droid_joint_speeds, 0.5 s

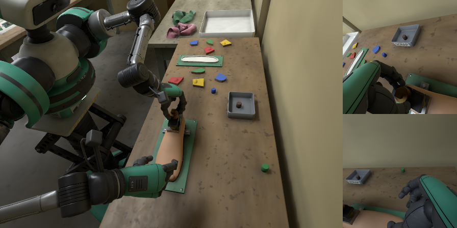R joints -2 76 12 116 -74 44 -150, 488 -250 144, 1 77 -64, 100 -1 0, 33, tips 15 14 124, 15 79 126, 6 44 74, -10 40 66, -21 40 59. L joints 114 3 -102 89 81 -105 133, 474 -44 115, -2 -1 -100, -63 -78 2, 30, tips 15 -24 125, 23 -70 125, 6 -69 126, -10 -41 66, -21 -39 60. Torso joints 223. Base. Camera 626 -513 595, -23 68 -70, 97 22 -11

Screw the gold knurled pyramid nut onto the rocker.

[-0.02, -0.01, 0.03, 0.01, 0.00, 0.01, 0.00, 0.66, 0.000, 0.000, 0.000, 0.000, 0.000, 0.000, 0.000, 0.000, 0.000, 0.000, 0.000, 0.000, 0.000, 0.000, 0.000, -0.10, -0.17, 0.05, -0.37, 0.19, -0.26, 0.43, 0.89, 0.001, -0.017, -0.005, 0.000, 0.011, -0.002, 0.000, 0.011, -0.003, 0.000, 0.000, -0.002, 0.001, 0.000, -0.002, -0.002, 0.000, 0.000, 0.000]
